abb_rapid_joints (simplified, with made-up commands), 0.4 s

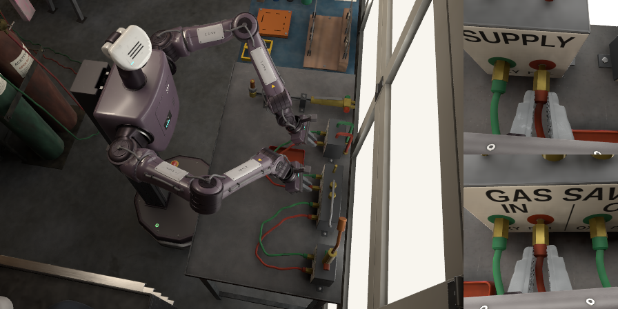R joints 99 22 -123 84 -41 -21 -34, 663 -92 56, 61 5 -79, 9 -100 0, 14. L joints 101 21 -126 85 -41 -20 -28, 662 106 56, 60 -1 -80, -2 -100 0, 14. Torso joints 731. Base. Camera 581 -697 1493, -15 43 -89, 98 19 -7
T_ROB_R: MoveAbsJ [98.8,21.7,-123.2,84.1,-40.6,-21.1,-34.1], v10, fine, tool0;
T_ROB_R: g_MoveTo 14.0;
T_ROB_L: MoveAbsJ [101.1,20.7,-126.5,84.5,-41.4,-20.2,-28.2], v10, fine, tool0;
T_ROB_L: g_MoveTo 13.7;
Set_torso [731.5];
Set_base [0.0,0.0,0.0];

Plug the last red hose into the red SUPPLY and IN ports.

T_ROB_R: MoveAbsJ [98.4,21.2,-123.2,82.6,-40.0,-21.2,-34.3], v20, fine, tool0;
T_ROB_R: g_MoveTo 0.0;
T_ROB_L: MoveAbsJ [100.2,20.5,-125.7,83.0,-41.1,-20.7,-29.0], v20, fine, tool0;
T_ROB_L: g_MoveTo 0.0;
Set_base [0.2,0.0,0.0];
